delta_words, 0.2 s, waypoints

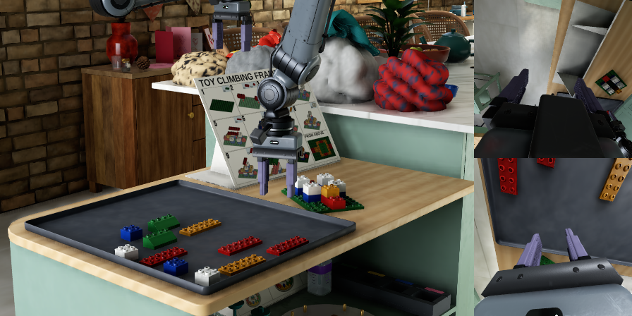R 84 459 1611, 0 100 0, -95 0 33, 49. L -15 214 2214, 0 100 0, 74 0 -68, 94. Base. Camera 540, 0 24 97, 100 0 0

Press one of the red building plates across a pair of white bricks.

R left 25 down 4 near 46 cw 7 L right 0 B500500500
